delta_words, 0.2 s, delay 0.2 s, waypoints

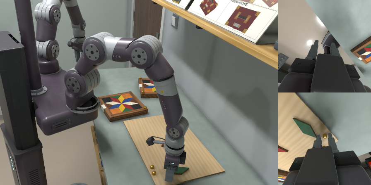R 159 724 689, 0 100 0, -20 0 -98, 25. L -318 596 1451, 1 100 1, 82 0 -57, 42. Base. Camera 756, 3 48 88, 100 -6 0

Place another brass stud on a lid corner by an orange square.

R down 10 L right 0 tipaway 0 B500500500
